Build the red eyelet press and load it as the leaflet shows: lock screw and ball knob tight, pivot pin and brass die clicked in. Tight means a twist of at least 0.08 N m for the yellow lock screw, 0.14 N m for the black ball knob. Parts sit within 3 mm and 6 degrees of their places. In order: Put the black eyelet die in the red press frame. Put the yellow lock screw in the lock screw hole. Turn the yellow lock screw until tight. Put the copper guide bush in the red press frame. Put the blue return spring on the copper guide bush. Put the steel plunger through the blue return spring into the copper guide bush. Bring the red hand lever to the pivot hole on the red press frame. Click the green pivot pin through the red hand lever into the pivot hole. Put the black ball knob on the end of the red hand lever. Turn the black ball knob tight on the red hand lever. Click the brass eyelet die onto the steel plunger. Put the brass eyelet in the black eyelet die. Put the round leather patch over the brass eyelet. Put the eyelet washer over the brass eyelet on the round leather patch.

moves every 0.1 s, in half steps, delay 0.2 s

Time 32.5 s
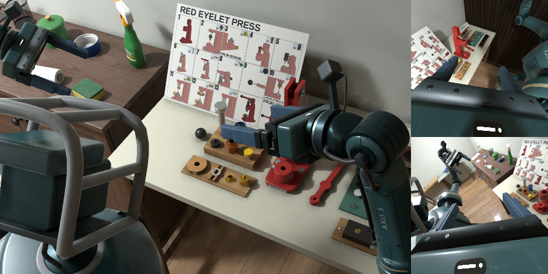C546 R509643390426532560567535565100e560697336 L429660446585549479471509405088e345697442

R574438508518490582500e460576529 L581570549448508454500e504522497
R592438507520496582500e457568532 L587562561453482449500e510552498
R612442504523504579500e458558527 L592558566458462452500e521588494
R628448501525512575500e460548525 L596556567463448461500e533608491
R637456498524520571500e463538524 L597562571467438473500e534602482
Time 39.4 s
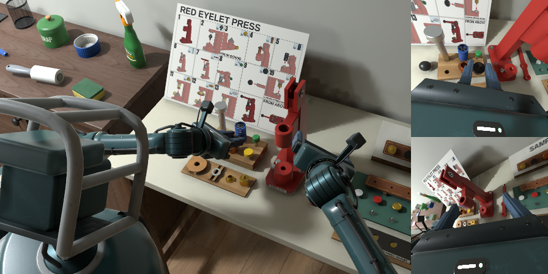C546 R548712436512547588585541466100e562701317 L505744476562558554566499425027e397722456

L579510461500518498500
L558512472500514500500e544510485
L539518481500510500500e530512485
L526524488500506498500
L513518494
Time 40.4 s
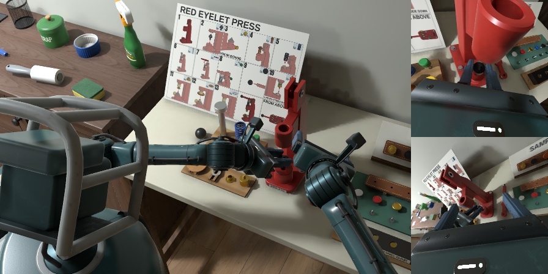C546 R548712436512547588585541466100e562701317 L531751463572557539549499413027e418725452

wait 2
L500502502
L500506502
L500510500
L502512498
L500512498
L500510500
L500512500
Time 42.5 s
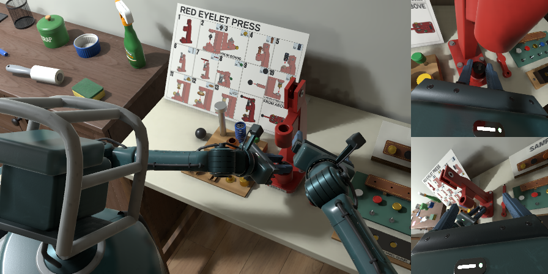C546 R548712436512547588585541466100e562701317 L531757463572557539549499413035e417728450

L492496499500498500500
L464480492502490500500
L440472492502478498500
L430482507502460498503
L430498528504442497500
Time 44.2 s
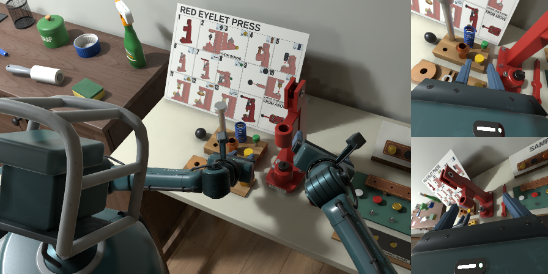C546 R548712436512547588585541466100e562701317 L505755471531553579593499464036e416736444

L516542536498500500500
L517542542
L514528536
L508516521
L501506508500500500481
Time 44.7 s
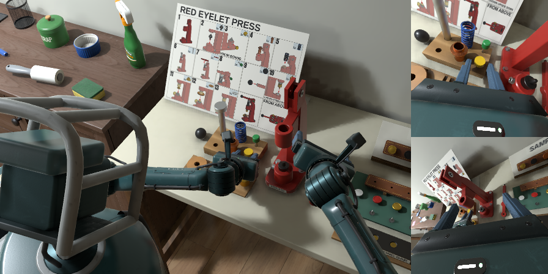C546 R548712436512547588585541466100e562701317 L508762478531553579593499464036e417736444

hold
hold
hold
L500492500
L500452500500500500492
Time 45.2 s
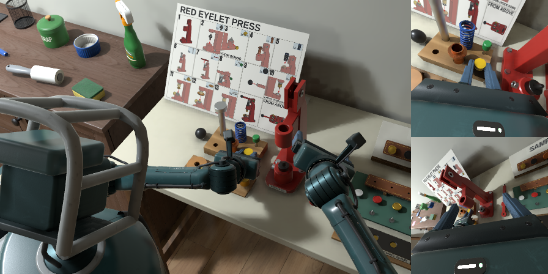C546 R548712436512547588585541466100e562701317 L509764480531553579593499464025e417736444

L500418502498498498500
L500436498479486495500
L497476494460470490500
L496498490447460486500
L494500489443458485500
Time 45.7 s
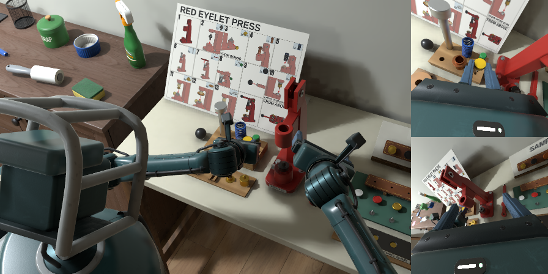C546 R547712436512547588585541466100e562701317 L508752480529557577595496468024e419732446

L496498487441458483500
L498498486441458483500
L500502486441458485500
L502502486441458485500
L506504487441458485500
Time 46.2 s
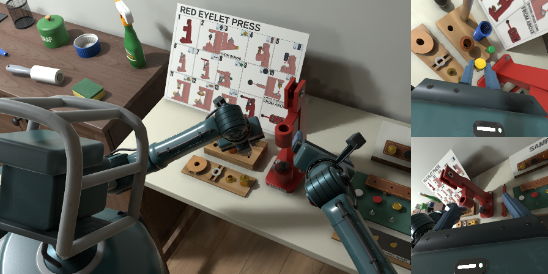C546 R548712436512547588585541466100e562701317 L508751477515589542595476518024e430731442

L510508488443458485500
L512512488443456485500
L514514489442458483500
L519514491442458483500
L519514495445460485500
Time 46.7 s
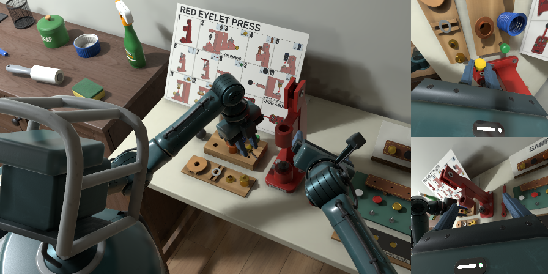C546 R548712436512547588585541466100e562701317 L509753474519598501578484560024e438728440

L517518495451466488500
L515524495462472490500
L512532496477482494500
L508536497489492496500
L504524497
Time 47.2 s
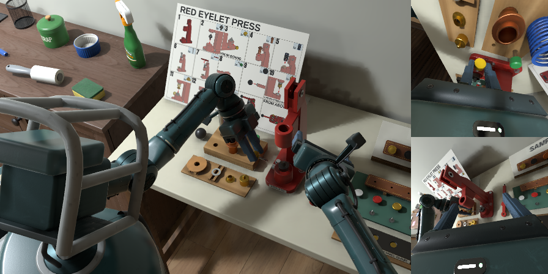C546 R548712436512547588585541466100e562701317 L514758472539585465552511585024e441726439

hold
hold
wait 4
L502500500
L506500497
L510498496
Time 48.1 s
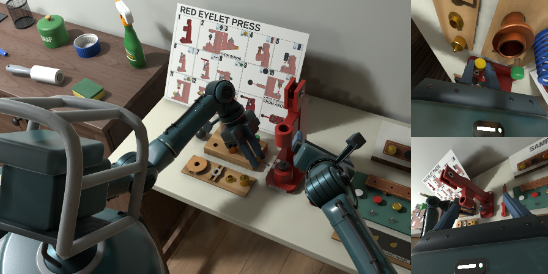C546 R548712436512547588585541466100e562701317 L515762472540584463550513585024e441727438

L509498494
L509500494
L511500494
L511500494
L513498492500498500500
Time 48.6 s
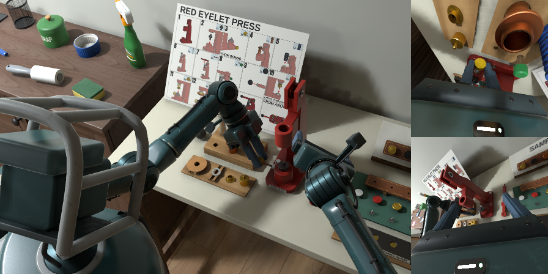C546 R548712436512547588585541466100e562701317 L517762471540584463550513585024e443727438

L513500492
L511500494
L509500494
L509500494
L509500494
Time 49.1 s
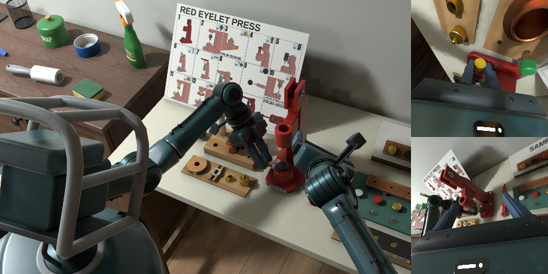C546 R548712436512547588585541466100e562701317 L520762469540584464550513586024e444726437

hold
hold
hold
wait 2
L500500502511500494500
L500500502522500486500
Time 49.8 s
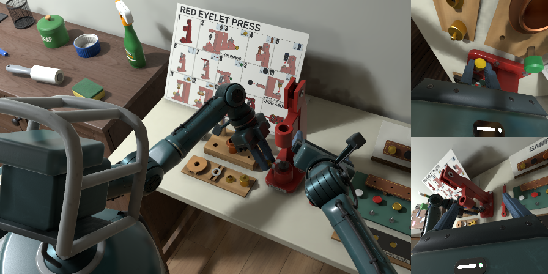C546 R548712436512547588585541466100e562701317 L521762468540584464550513586024e445725436

L500500502528498483500
L500500502528500483500
L500500502528500483500e475544472
L500500502526500486514
L500500502515500491504
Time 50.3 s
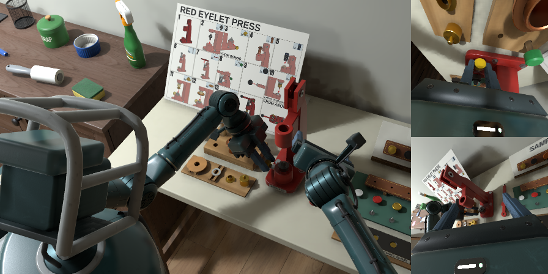C546 R548712436512547588585541466100e562701317 L522762468548585477551495586024e440735432

L500502500502500498500
L500510500485500509500
L498516498472500517500
L497512496474500516500
L495500493484500511500
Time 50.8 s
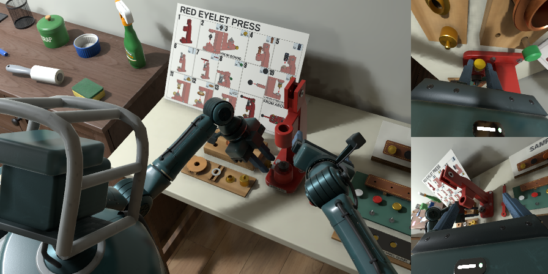C546 R548712436512547588585541466100e562701317 L521763468553583485550483585028e438739429

L497478494
L500460498
L503468504498500500500
L506488509
L504520510
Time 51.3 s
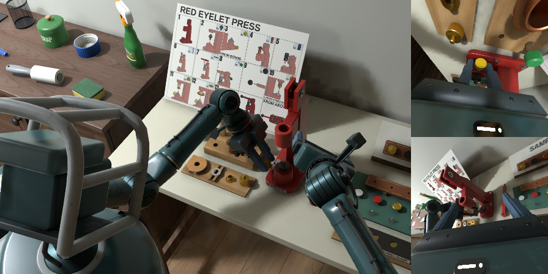C546 R548712436512547588585541466100e562701317 L521761468546585474550499586029e442733433

L500540502
L497536496
L495514493
L495480493
L497460496
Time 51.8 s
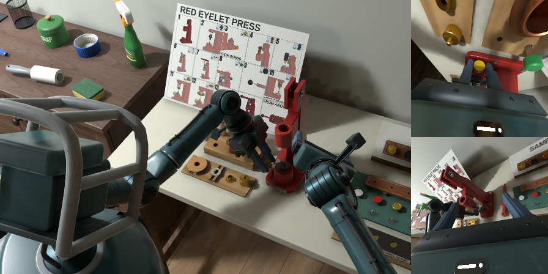C546 R548712436512547588585541466100e562701317 L521764468546585473550500586028e442732433

L503468504
L506490509
L506520509
L502540502
L497534496
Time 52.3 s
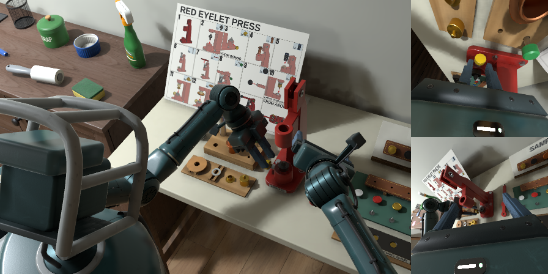C546 R547712436512547588585541466100e562701317 L522759468546585474550499586028e442731434

L495512493
L495480493
L499460496
L503468504
L506488509
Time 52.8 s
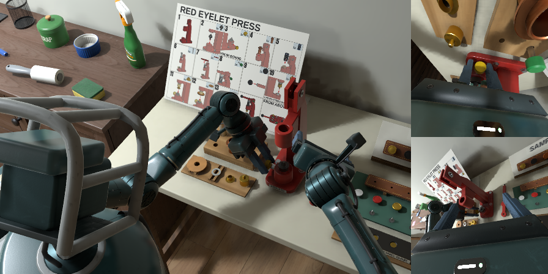C546 R548712436512547588585541466100e562701317 L521764468546585474550499586029e441733433

L506520509
L502540502
L497534496
L495512493
L497480492
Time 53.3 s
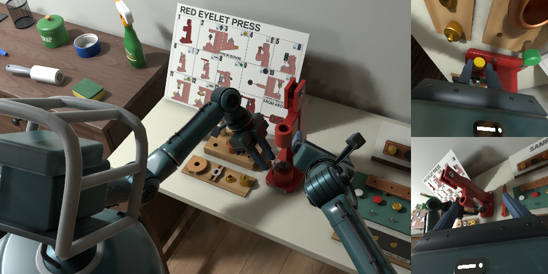C546 R547712436512547588585541466100e562701317 L522761468546585473551500586030e442731434

L499460496
L503468504
L506490509
L506520509
L502540502
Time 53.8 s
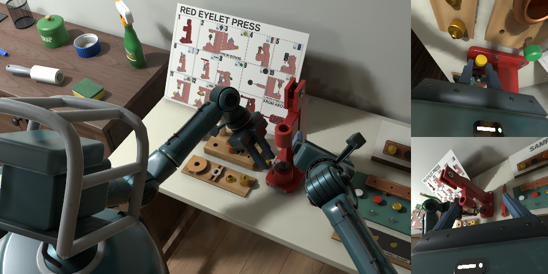C546 R548712436512547588585541466100e562701317 L521759468546585474550499586028e442732433

L497534496
L495512493
L497482492
L499462496
L503466504
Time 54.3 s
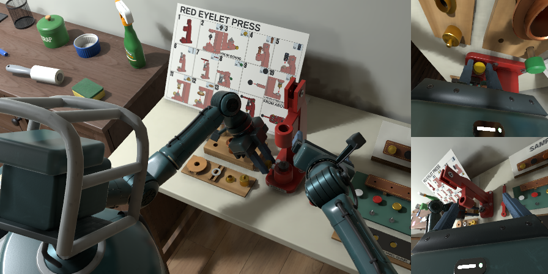C546 R548712436512547588585541466100e562701317 L521764468546585473550500586028e441733433

L506484509
L506498509
hold
hold
L500522500
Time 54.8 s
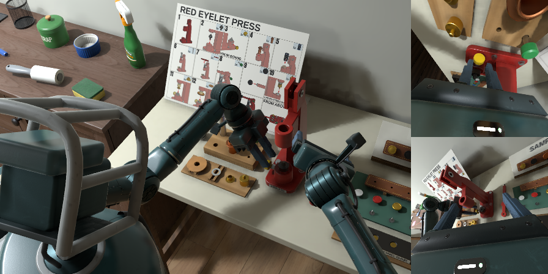C546 R548712436512547588585541466100e562701317 L522759469546585473550500586029e442730434

L500542500
L497538494
L495512493
L495482493e500508490
L499462496
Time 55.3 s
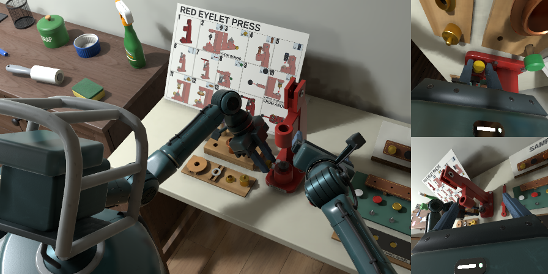C546 R548712436512547588585541466100e562701317 L522764468546584473551500586028e442732433

L505468503
L508488509
L505520507
L500540502
L497536496
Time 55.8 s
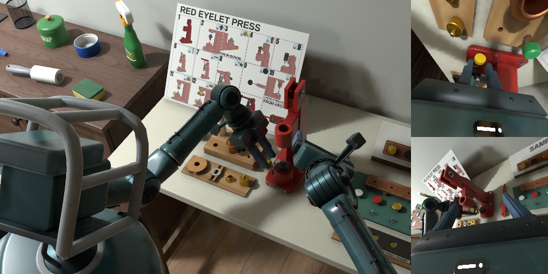C546 R548712436512547588585541466100e562701317 L522759468546585474550499586028e443731433

L495512493
L495480493
L499460496
L503468504
L506490509
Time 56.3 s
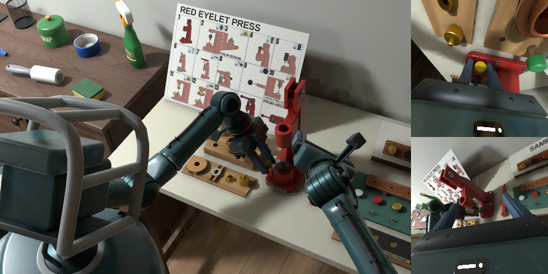C546 R548712436512547588585541466100e562701317 L521763467546585474550499586029e442733432

L506522509
L502540502
L497534496
L495512493
L497482492
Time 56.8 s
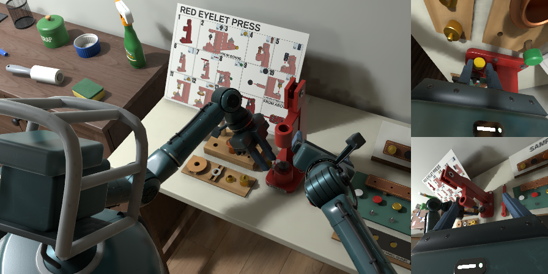C546 R547712436512547588585541466100e562701317 L522762468546585473551500586029e442731433

L499460496
L503466504
L508488509
L505520507
L502540502
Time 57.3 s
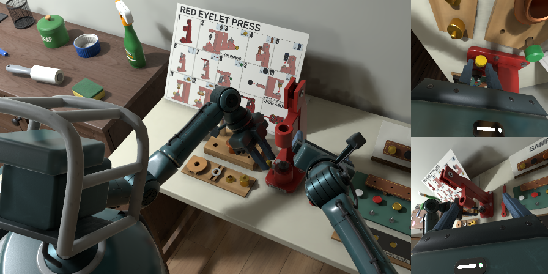C546 R548712436512547588585541466100e562701317 L522759468546585474550499586028e442732433

L497538496
L495518493
L495482493
L498460498
L503464504
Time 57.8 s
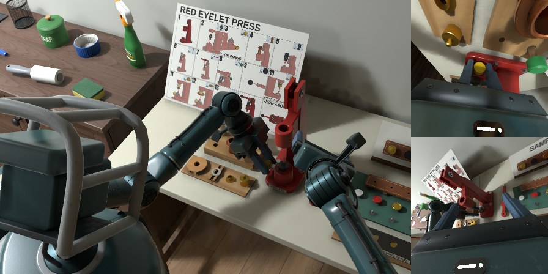C546 R548712436512547588584541466100e562701317 L522765467546585473550500586028e442733432

L508486509
L505518507
L503540504
L498532500495500505500
L498512498489500508500
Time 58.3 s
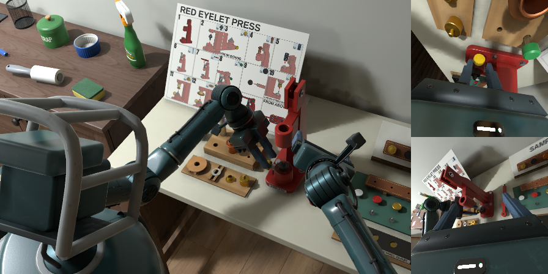C546 R547712436512547588585541466100e562701317 L522760468546584473551500586030e443730434

L500494498493500505500
L500492498498498500471
hold
L500500500500500500500
hold
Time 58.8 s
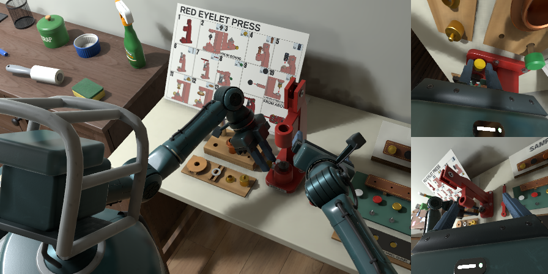C546 R548712436512547588585541466100e562701317 L522762468543585469550506586028e444729435

L500502502502500500500
L500502502513500492500
L500502502526500486500
L500502502533500480500
L500504502533500480500
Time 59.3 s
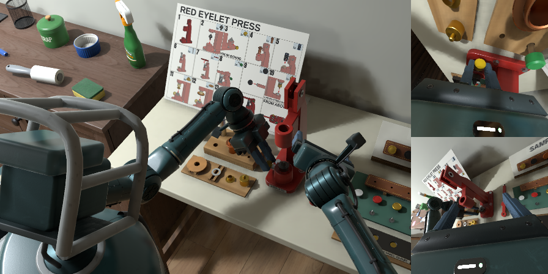C546 R548712436512547588585541466100e562701317 L522762468545584471550503586025e443731434

L500502502522500486500
hold
hold
hold
hold
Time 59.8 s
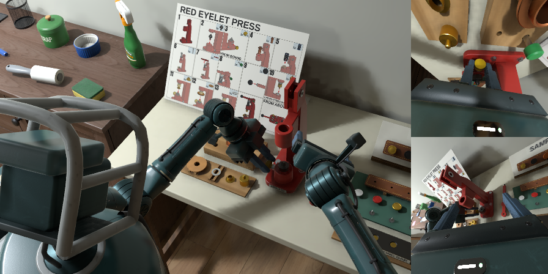C546 R548712436512547588585541466100e562701317 L522762468555583488549479584024e436740429

L500500500502500500514
L500500500502500500512
hold
hold
L492482503502502502500
L479450506506504501500e499494508
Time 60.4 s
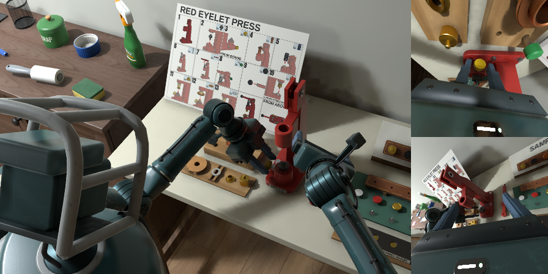C546 R548712436512547588585541466100e562701317 L522762468555583489549478584036e436740428

L462434512523516506500e489492518
L446444519549536514500e473494531
L441462524566550519500
L445476523573556522500
L449484523573556522500
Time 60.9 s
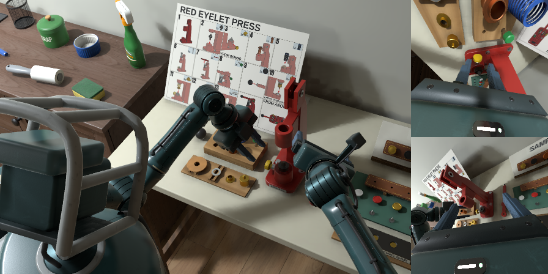C546 R548712436512547588585541466100e562701317 L514751470550587498561467572036e433739432

L453488522573556522500
L457490521575556522500
L463494522575556522500
L467498520573556522500
L473502519573556522500e416492518
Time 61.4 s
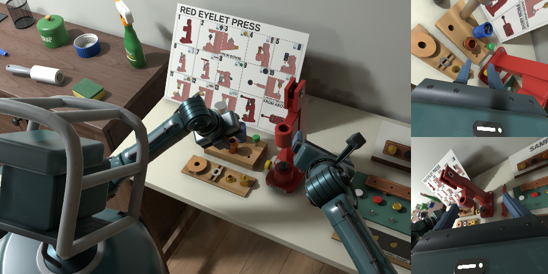C546 R548712436512547588585541466100e562701317 L500746476540583540591459495036e416739442

L476502516568552519500
L482502511558544517500
L487502506540530512500
L494502503517514505500
hold
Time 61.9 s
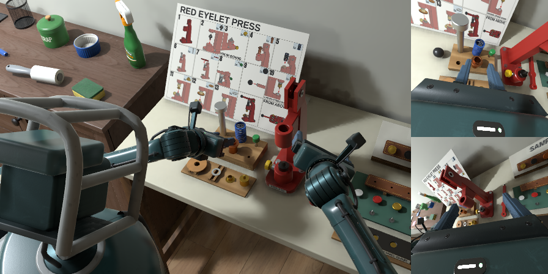C546 R548712436512547588585541466100e562701317 L494747480550559563580496440036e395736447

hold
hold
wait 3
L513520516
L525540530
L528542534
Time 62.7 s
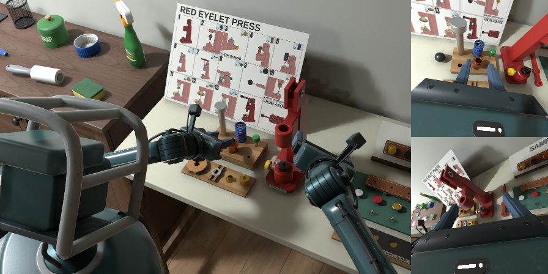C546 R548712436512547588585541466100e562701317 L493747480552558563578499437036e392735447

L525530528
L515516518
L505506507502500500478
hold
hold
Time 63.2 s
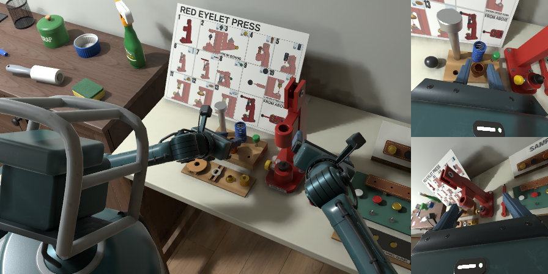C546 R548712436512547588585541466100e562701317 L499755488552558563578499437036e397736446

hold
L500492500
L500454500
L504410497500502498500
L519390483500506498500e530472523
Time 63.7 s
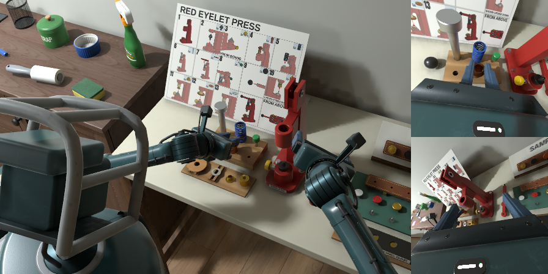C546 R548712436512547588585541466100e562701317 L499755488552557564578500437023e397736446

L535392466500512500500e548472520
L546394458500514500500
L548394458500514500500
L547394456500516500500
L549396455500516500500
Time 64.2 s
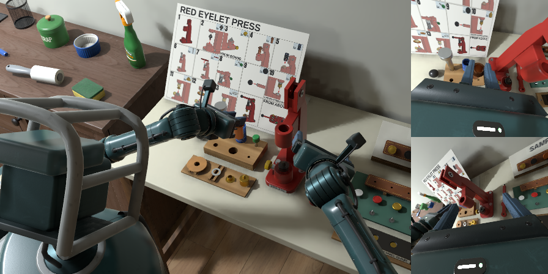C546 R548712436512547588585541466100e562701317 L505729482556557560573499432023e406728452

L555406454500516500500
L565420451500518500500e576458495
L569456452500518500500
L568490460502514498500
L552516471502510498500
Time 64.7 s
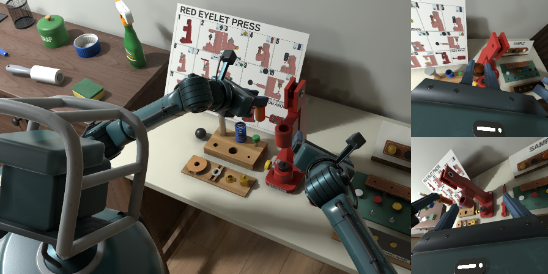C546 R548712436512547588585541466100e562701317 L520704470564558551562499422023e425716455

L532524483
L513518492500502500500
L504506497
hold
hold
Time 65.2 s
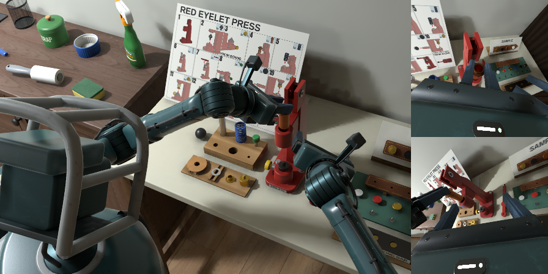C546 R548712436512547588585541466100e562701317 L531705463568557546556500417023e432715452

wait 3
L500500500
L500504500
L500508498498500500500
L500510500
L500510500
L500510500
hold
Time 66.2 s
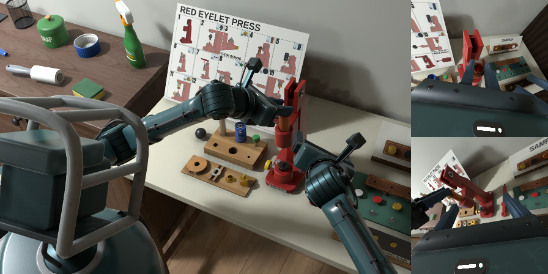C546 R548712436512547588585541466100e562701317 L531707463568557545556499417023e432716451

hold
hold
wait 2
L500526500
L500550500
L500556500
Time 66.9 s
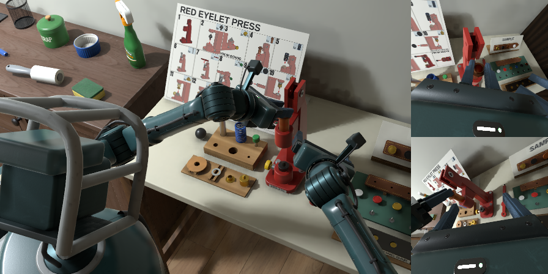C546 R548712436512547588585541466100e562701317 L531708463568557545556499417023e432717451

L500540500
L500522498
L500508500
hold
hold
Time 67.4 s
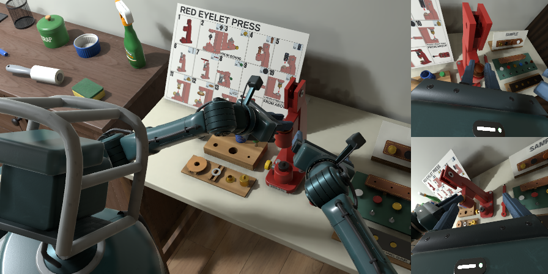C546 R548712436512547588585541466100e562701317 L531719463568557546556499417023e428722450

L500502500500500500515
L500502500500500500513
hold
hold
L483490495e492506501
L451476484500498500500e477508506
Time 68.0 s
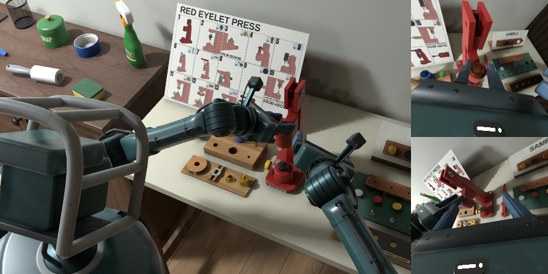C546 R548712436512547588585541466100e562701317 L531719463568557546556499417036e428722450

L431492499500494500504
L429536538500488500500
L433576570500482500500
L436588581500480500500
L440586581500482500500
